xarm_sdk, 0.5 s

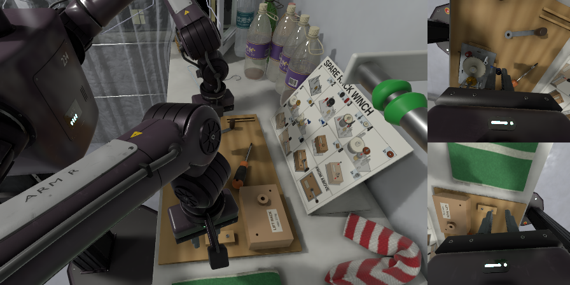R 410 -270 154, 0 0 -100, -96 -27 0, 28. L 456 79 130, 0 1 -100, 97 23 1, 12. Base. Camera 411 -460 626, 6 69 -72, 100 -9 0
right.set_servo_cartesian([410.4, -270.1, 154.5, -179.9, 0.0, -74.1])
right.set_gripper_position(216)
left.set_servo_cartesian([456.1, 78.6, 129.6, 179.7, -0.5, 103.3])
left.set_gripper_position(91)
base.move(0.0, 0.0, 0.0)

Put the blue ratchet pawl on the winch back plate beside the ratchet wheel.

right.set_servo_cartesian([410.1, -270.4, 154.1, -179.9, -0.1, -74.1])
left.set_servo_cartesian([420.3, -26.9, 124.4, 179.9, -0.5, 55.9])
left.set_gripper_position(0)
